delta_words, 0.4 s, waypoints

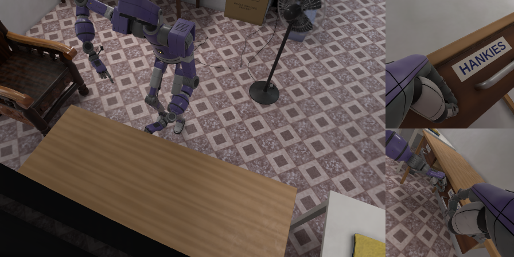R -558 1313 1178, 15 97 -21, 55 -26 -79, 0, tips 33 78 94, 29 110 121, 6 41 64, -10 38 59. L -301 1477 821, -59 64 -49, 49 77 41, 0, tips 15 -38 124, 18 -49 124, 7 -43 68, -10 -41 60. Base. Camera 2184, 1 86 52, 100 -1 0

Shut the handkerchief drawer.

R right 0i500500500m500500500r500500500 L right 2 away 5 tipaway 0t499507501i499489503m500500501r500500502 B500500500
